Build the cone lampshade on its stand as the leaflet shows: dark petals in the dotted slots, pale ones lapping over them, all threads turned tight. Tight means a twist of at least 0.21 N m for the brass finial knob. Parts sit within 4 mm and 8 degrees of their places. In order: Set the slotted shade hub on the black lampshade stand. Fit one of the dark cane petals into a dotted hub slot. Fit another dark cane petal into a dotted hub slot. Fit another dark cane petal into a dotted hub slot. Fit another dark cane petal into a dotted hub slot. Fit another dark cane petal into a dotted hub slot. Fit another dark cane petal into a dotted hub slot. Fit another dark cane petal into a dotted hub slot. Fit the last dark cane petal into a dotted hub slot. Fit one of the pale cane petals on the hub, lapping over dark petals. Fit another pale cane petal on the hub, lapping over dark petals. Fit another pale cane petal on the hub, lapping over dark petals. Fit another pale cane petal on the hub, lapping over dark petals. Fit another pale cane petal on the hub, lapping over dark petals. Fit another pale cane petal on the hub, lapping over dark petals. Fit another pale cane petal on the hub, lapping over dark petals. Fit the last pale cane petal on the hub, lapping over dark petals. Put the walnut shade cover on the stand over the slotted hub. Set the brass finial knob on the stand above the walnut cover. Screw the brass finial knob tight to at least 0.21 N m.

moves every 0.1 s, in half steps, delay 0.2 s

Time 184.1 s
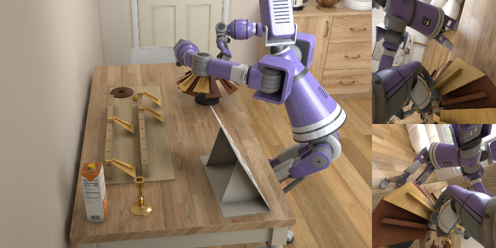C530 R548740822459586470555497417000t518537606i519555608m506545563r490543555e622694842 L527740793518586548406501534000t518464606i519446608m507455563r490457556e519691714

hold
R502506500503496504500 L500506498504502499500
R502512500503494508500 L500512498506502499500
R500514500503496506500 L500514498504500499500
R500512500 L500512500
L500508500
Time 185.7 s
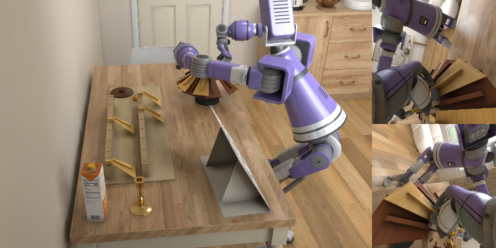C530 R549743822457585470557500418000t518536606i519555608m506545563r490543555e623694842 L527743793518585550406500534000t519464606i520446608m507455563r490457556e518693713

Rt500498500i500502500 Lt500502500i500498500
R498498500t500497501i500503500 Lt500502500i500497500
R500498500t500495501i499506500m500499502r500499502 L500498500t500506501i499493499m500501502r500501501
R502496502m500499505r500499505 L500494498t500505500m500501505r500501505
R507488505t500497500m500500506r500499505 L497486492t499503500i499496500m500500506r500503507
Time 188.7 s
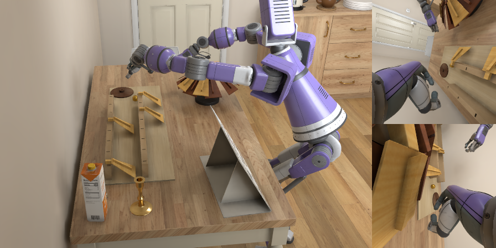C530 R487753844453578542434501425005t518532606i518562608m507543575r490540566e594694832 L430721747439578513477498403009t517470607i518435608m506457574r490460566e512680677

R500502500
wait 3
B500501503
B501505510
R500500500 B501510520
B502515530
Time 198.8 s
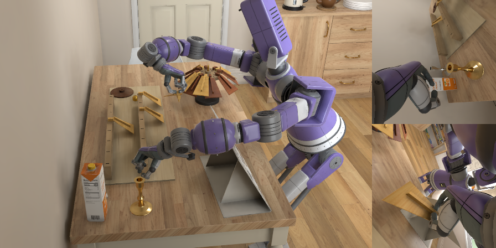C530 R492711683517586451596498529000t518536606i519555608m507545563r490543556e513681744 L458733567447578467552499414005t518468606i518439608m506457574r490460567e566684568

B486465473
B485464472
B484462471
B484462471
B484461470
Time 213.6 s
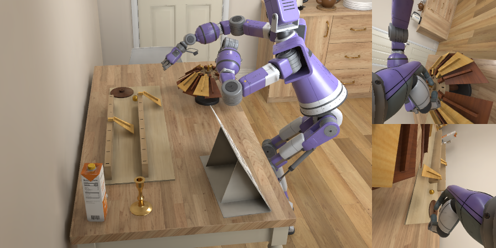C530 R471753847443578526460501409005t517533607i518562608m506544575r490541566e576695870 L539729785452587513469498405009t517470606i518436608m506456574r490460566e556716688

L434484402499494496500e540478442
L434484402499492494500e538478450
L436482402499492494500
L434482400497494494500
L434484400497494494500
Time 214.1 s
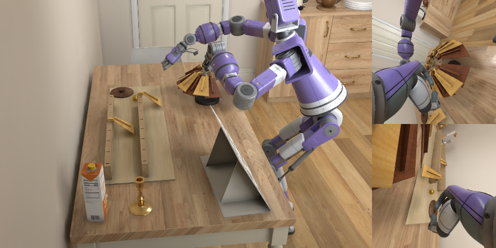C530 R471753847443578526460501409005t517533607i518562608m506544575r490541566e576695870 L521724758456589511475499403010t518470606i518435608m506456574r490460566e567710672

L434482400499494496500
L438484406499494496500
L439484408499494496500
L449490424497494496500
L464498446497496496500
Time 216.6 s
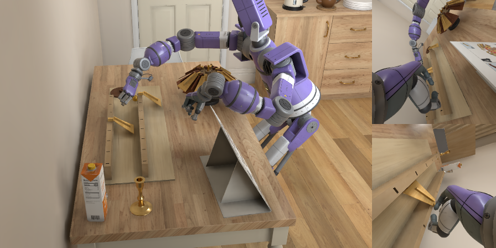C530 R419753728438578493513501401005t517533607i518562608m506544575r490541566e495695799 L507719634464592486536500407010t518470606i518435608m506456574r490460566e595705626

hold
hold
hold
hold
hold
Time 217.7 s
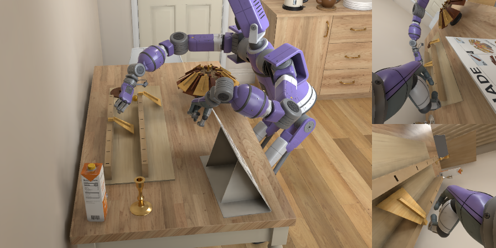C530 R418754716438578490518501402005t517533607i518562608m506544575r490541566e492696793 L511719626465592484541500409010t518470606i518435608m506456574r490460566e598705624

R498518500
R500508500
hold
R500500500
hold
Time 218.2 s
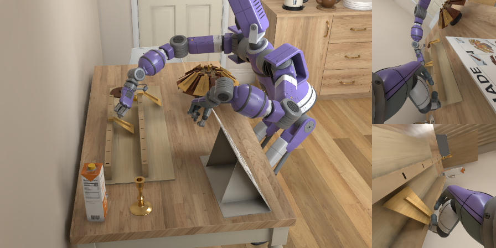C530 R418759716438578490518501402005t517533607i518562608m506544575r490541566e492699793 L511719626465592484541500409010t518470606i518435608m506456574r490460566e598705624

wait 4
R492510497
R483522494
R481526495
R484522498t500503500i500497500
R488514500502502500500t500505500i500495500
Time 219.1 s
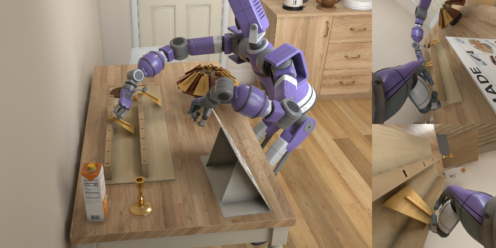C530 R415762715439578490518501402005t517533607i518562608m506544575r490541566e492704788 L511719626465592484541500409010t518470606i518435608m506456574r490460566e598705624

R494508499
R498504498500500500500i500495500
Rt500496500i501495500
Rt500500499i500498499
Rt501508495i501493495m500500497r500500498
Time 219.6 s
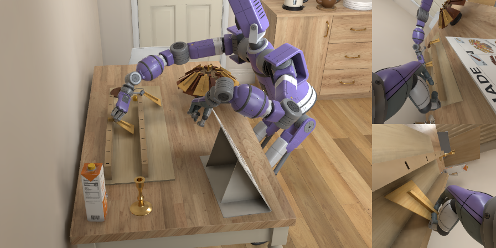C530 R413765715439578490517501402000t517536607i518557608m507544575r490541566e493706785 L511719626465592484541500409010t518470606i518435608m506456574r490460566e598705624

R498502502t502516491i503488492r500500497 L497498505t500497500i500503500
R500492502t502516490i503486491m500500497r500500497 L485484524498502502500t500496498i500504498
R500482500t502518489i503484490m500500497r500500497 L468474547499506504500t500498500i500502500
R500468500t503518489m500500497r500500497 L450486574499508506500t500497499i500504499m500500499
R500456500m500500497r500500497 L440508589497510506500t501492497i502508497m500500497r500500497
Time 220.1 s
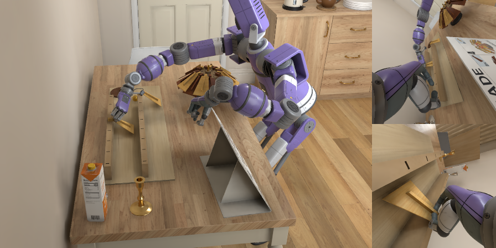C530 R413764715439578490518502402000t517536606i519555607m507544571r490541563e493705786 L508716630463592484540500408006t518468606i518438607m506456574r490460566e594705624

R504436501500496500500i503484489m500500497r500501497 L437522598497512506500t500501500i500501500m500500501r500500501
R514418502500488500500 L435526600497512508500t500503502i499497502m500500502r500500501
R539414507500468498500m500500497r500501497 L437526598497510508500i499495502
R566418509501448496500 L437524598497510508500
R583436515501432496500m500500497r500501498 L437524598497510508500
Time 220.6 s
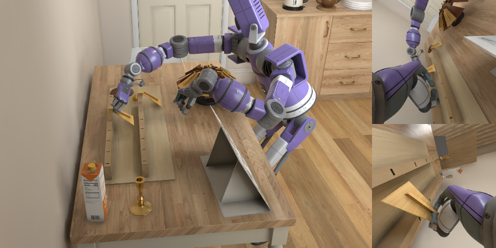C530 R416748715439578486524502403000t517536606i519555608m507544567r490542558e492695793 L492720654456589485531499405004t518467606i518440608m507456574r490460566e579710630

R591460518501426496500 L437524596497510510500
R594478523501424496500 L439526595499510510500
R595490531501420496500m500501499 L437526598499512508500
R594500537501420496500 L439526595497512508500
R589506542502422498500 L442524589497510508500
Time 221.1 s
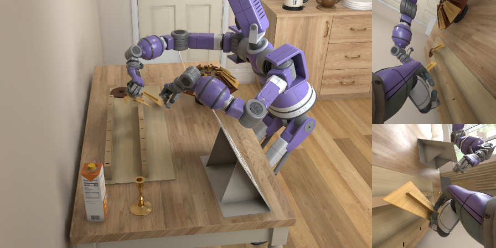C530 R440735719461580455578502437000t517536606i519555608m507544563r490543556e493694801 L474727681449585488521499402005t518467607i518438608m507456575r490460566e562714642

R585512547504424497500 L453522571499508508500
R579518548504426497500 L467520551
R564522540504440497500 L483514525500502502500
R544522528504458497500e499502496
R524514515502476498500 L502500500
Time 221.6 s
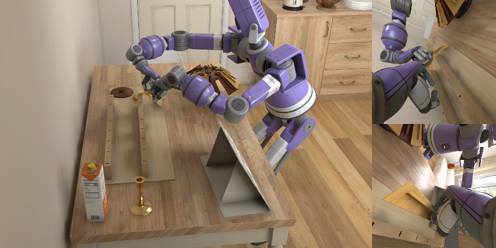C530 R463737731499582442600502500000t517536606i519555608m507545563r490543556e493696803 L461732700443582491514499401005t518467607i518438608m507456575r490460566e552716652

R508504503
hold
hold
hold
B499498500
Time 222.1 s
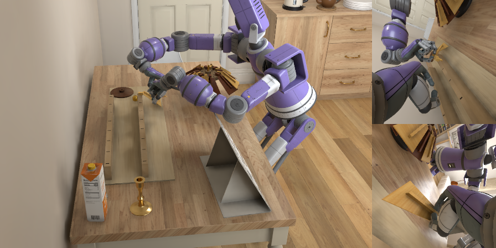C530 R468740733508582443599501515000t517536606i519555608m507545563r490543556e493696802 L461733701443582491514499401005t518467607i518438608m507456575r490460566e552716652

B497493500
B495488500
B493484500
B491480500
B489476500
B488472500
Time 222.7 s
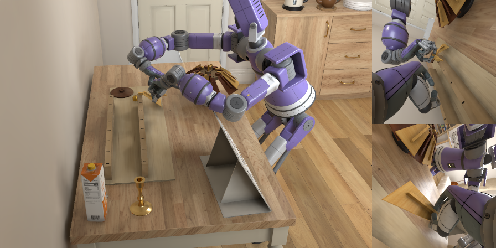C530 R468740739508582443599501515000t517536606i519555608m507545563r490543556e493696810 L461733707443582491514499401005t518467607i518438608m507456575r490460566e552716660

B487469500
B486467500
B485465500
B484463500
B483463500
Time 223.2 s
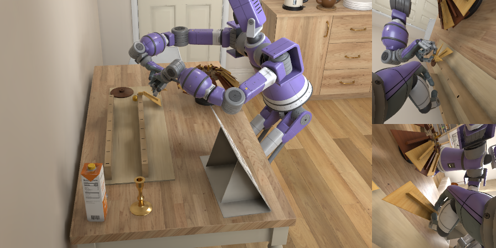C530 R468740757508582443599501515000t517536606i519555608m507545563r490543556e493696828 L461733724443582491514499401005t518467607i518438608m507456575r490460566e552716678

B484463499
B484464499
B484464500
B485466500
B487469500
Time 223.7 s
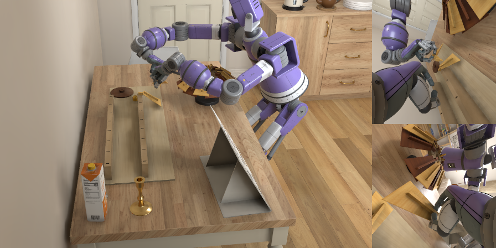C530 R468740779508582443599501515000t517536606i519555608m507545563r490543556e493696851 L461733747443582491514499401005t518467607i518438608m507456575r490460566e551716700

B488472500
B489475500
B490478500
B492482500
B494486500
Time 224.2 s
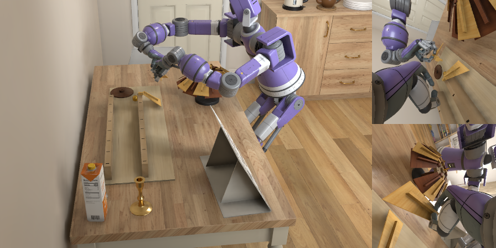C530 R468740795508582443599501515000t517536606i519555608m507545563r490543556e493696864 L461733763443582491514499401005t518467607i518438608m507456575r490460566e551716714

B496491500
B499496500
hold
hold
hold
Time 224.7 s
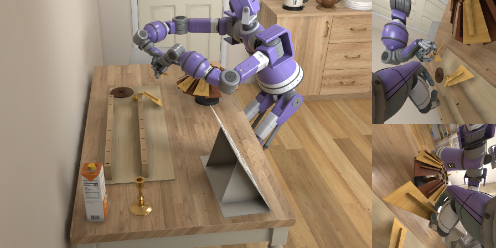C530 R468740803508582443599501515000t517536606i519555608m507545563r490543556e492696872 L461732770443582491514499401005t518467607i518438608m507456575r490460566e551716721

hold
R508464503500494500500 L492500517500502502500
R521432505500484500500 L480506533500504502500
R553438515502462500500 L472538548499504504500
R584464525504442499500 L466572557499506506500
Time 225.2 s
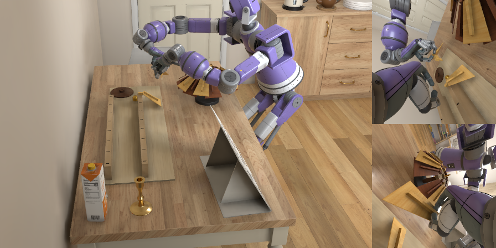C530 R469735803510582444598501518000t517536606i519555608m507545563r490543556e492693872 L459733772442581492513499401005t518467607i518438608m507456575r490460566e549716724

R595484527502430502500e501482504 L466590559499506506500
R597496529502424502500e502466502 L466590557499506506500
R593502527504424501500e501446490 L473574540
R586502526504424501500e503436481 L481556521501502504500e495514523
R580504523502424500500e506436473 L489536508e498512516
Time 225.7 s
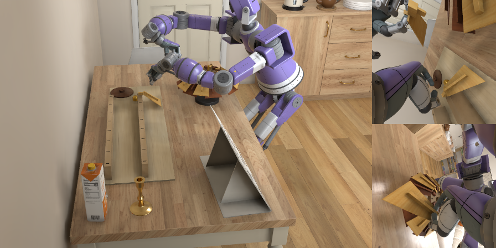C530 R490728809534584457577502564000t517536606i519555608m507545563r490543556e493687873 L451750786439579494508499400005t518467607i518438608m507456575r490460566e545723735

R572510522502428500500e507440467 L494520501
R551526517502446502500e506458469 L498510500
R532540512502466502500e502480471
R517536506500482500500
R506522501
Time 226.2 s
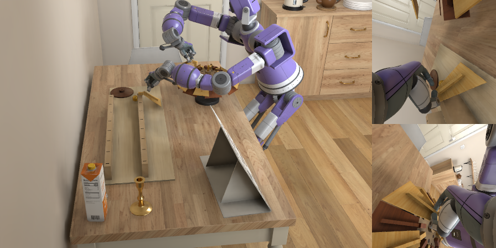C530 R511732817551585489520501598000t517536606i519555608m507545563r490543556e494671865 L448759788437578495507499400005t518467607i518438608m507456575r490460566e544727739

R500510500
hold
hold
hold
hold
hold
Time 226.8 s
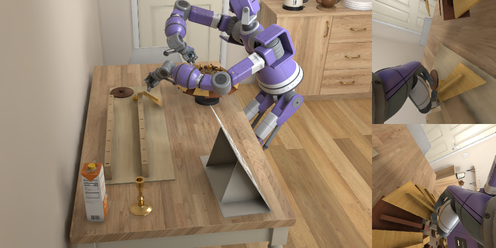C530 R513736817552585491515501599000t517536606i519555608m507545563r490543556e494672864 L448759788437578495507499400005t518467607i518438608m507456575r490460566e544727739

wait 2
R500504500504504501500 L492512499
R502510502506506503500 L482522499500502498500
R500514500 L480526499
R500514500 L482520499t500497500i500503500
R500512500 L488514498t500495500i501505500
R500508500 L494508499
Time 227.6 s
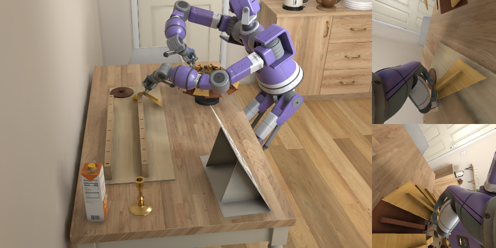C530 R513739818551586492518498598000t517536606i519555608m507545563r490543556e494674863 L444764788438579495506499400004t518467607i518439608m507456575r490460566e542726744

R500504500 Li501505500
Lt500503500i499500500
Lt501496496i501506496m500500498r500500499
Lt501489492i502511492m500500497r500500497
Lt502484490i503515490m500500497
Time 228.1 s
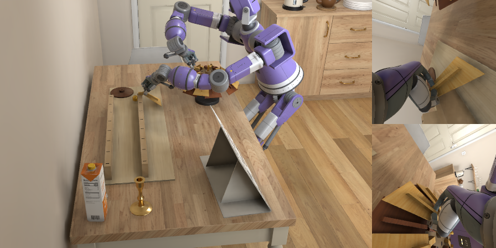C530 R513740818550586492518498598000t517536606i519555608m507545563r490543556e494674863 L443765788438578495506499400000t518464606i519444607m507456574r490460566e542726745

Lm500500497r500500497
R498504500500500498500 Lt502483491i503516491m500500497r500500497
R498510500497500496500 Lt502483490i503516490m500500497
R498514502497500496500 Lm500500497r500500497
R500512502 Lm500500497
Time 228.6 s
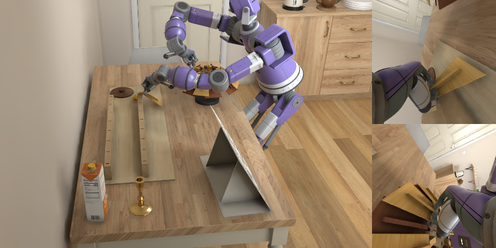C530 R513741818552585492518499598000t517536606i519555608m507545563r490543556e493675864 L443765788438578495506499400000t518464606i519445608m507456569r490460561e542726745

R500510500 Lm500500497r500499497
hold
Lm500500497
L498502500m500499498r500499499
hold
hold
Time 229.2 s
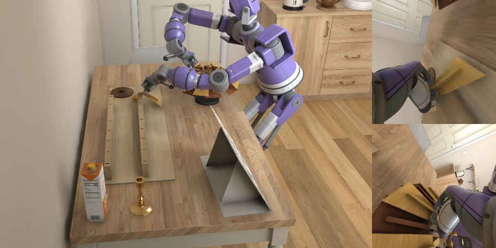C530 R513743818552585491518499598000t517536606i519555608m507545563r490543556e493676864 L443765788438578495506499400000t518464606i519445608m507455563r490458557e542726745

Lm500500499r500499499
Rt503514492i503487492 L498500500
R500500500t501505498i501495498 L498492500
Rt500499500i500501500 L498482500
Rt500498500 L500470500
Rt500498500i500502500 L500456500
Rt500497500i500502500 L504436497
R500498500t500495501i499506500m500500502r500499502 L506422497500502500500
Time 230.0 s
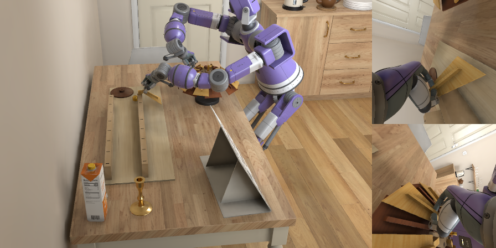C530 R513743818552585491518499598001t517535606i519556608m507545563r490543556e493676864 L443760788438578495506499400000t518464606i519445608m507455562r490457556e541724743

Rt500496500m500499506r500499505 L506448497
R496496501m500498507r500499505 L502480500
R490488501t500501500m500499507r500499506
R484478504m500500505r500499505 L502492500500502500500
R467470513500490502500m500501504r500499504e506474503 L523456493500508500500
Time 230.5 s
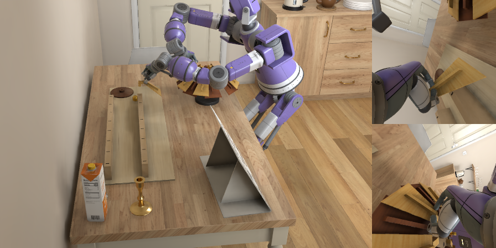C530 R512742818552585491518499598008t517530606i518562608m507543569r490541561e493676864 L444748788438578496506499400000t517464606i519445608m507455562r490457556e540719741

R445468524501478506500e510462497 L548416481502516498500
R422486537501468510500e508472499 L574414469501526496500
R406508547500460512500t500497500i500503500e505486505 L596430464499532496500
R398520551500456514500t499492500i499508499e503492506 L608450465499536494500
R394526549498454514500t499487500i499513499 L615460468499540494500
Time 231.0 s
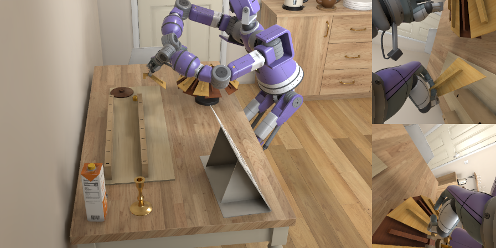C530 R498737825549587501500499600007t517531607i518563608m507544574r490540565e495670865 L457733783439579505491499400000t517464606i519445608m507455562r490457556e546715728

R393530545498452514500t498490500i499510500 L619472473499542494500
R391534541496450517500t499494500 L623480483499544494500
R392534533494450517500t500498500 L622490495499544492500
R387534528492446515500 L626496505497546492500
R387534518490446516500 L623500515497546494500
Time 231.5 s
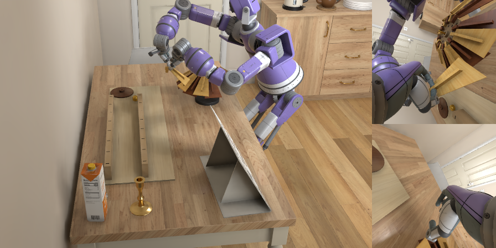C530 R468744837534593516458500591027t516518607i517576608m507544574r490540566e495672869 L488724778447581525456499410000t517464606i519445608m507455562r490457556e558716715

R386536510488446516500 L621502526497544494500
R385538502488442514500e496546527 L618504538497544494500
R386542496486438512500e496554531 L614508547497544492500
R389546489482434513500 L608518554497544492500
R392546479479430511500 L600530553497540494500
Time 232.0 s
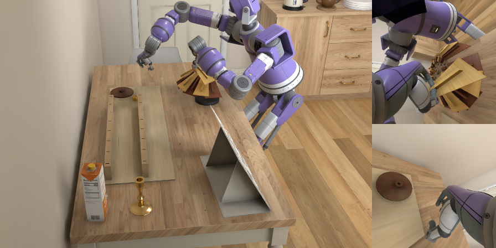C530 R438753840514597519419501559027t516518607i517576608m507544574r490540566e494681874 L521724785463584540424498435000t517464606i519445608m507455562r490457556e563720711

R401550471477428507500 L574544540497530496500
R414552465477432505500 L543550522500518498500
R433554471482446504500 L522542511
R453550480487462506500 L509526505
R474536489492478503500 L502512502500502498500
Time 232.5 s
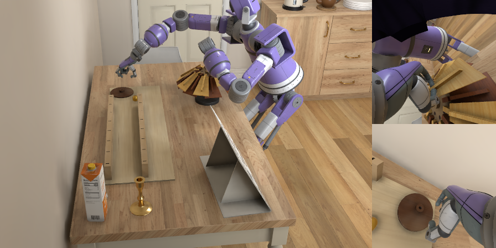C530 R411766833502600505400502502027t516518607i517576608m507544574r490540566e493694872 L541734795477586546410499457000t517464606i519445608m507455562r490457556e565727714

R491522495496492503500
R497512496
hold
hold
hold
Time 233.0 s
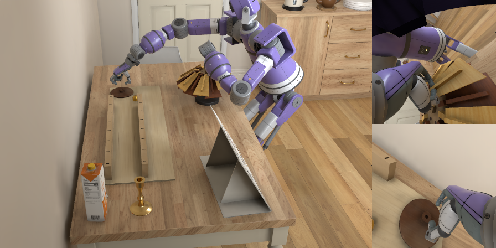C530 R406773831500600501401500488027t516518607i516576608m507544574r490540566e492700869 L542736795478586546409500458000t517464606i519445608m507455562r490457556e565727714

hold
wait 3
R503516495500500498500 L500504500499496496500e498510498
R505532493498498498500 L502508498499492494500
R503540495 L502508498499494496500
R500534498t500503500i500497500 L500506500
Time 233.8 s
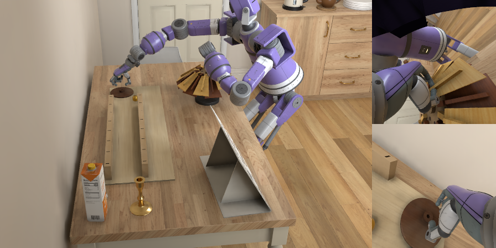C530 R407776830501600500401501488027t516518607i517576608m507544574r490540566e492701869 L542737795479587546410502456000t517464606i519445608m507455562r490457556e565728714

R502530500t500503499i500497499 L500510500
R500520500t501508498i501493498m500500497r500500498 L500512500
R500510500t500503500i500496500m499500500r500500501 L500510500
R500506500t501507501i500496501r500500501 L500508500
Rt501507501i500496501m500500502 L500506500
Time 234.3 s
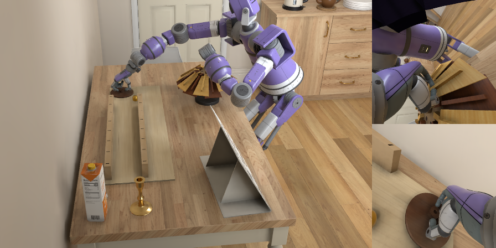C530 R407783830500600500401500487018t517524606i517570606m506544572r490540565e493706867 L542739795479587545411502454000t517464606i519445608m507455562r490457556e566730714

Rt501502500i501495500
Rt500496500i500499500
Rt500504498i501493497m500500498r500500498
Rt500513495i502487494m500500497r500500497
Rt501517493i503484492m500500497r500500497
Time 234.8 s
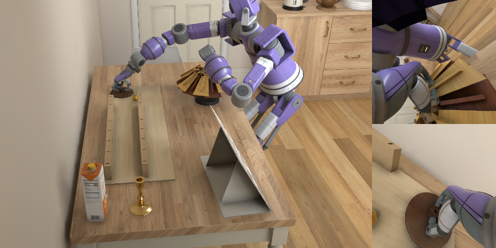C530 R407784830500600500401500488014t517526607i517566607m506544574r490540565e493707866 L542740795479587545411502454000t517464606i519445608m507455562r490457556e567730714

Rm500500497r500500497
Rt502518492i504482491m500500497r500500497
R500500498m500500497r500500497
Rm500500497r500500497
R500500498m500500497r500501497
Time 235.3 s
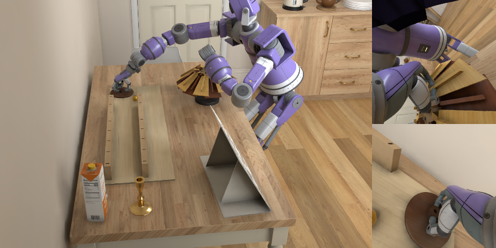C530 R407783830500600500401500488012t518527607i523565608m506544569r490540560e493707866 L542740795479587545411502454000t517464606i519445608m507455562r490457556e567730714

hold
Rt502516492i496484491m500500497r500501498
Rr500501499
Rt503515493i497485492m500501498r500501499 L500504500500498500500
Rt502514494i500485493r500501499 L500510500502498500500
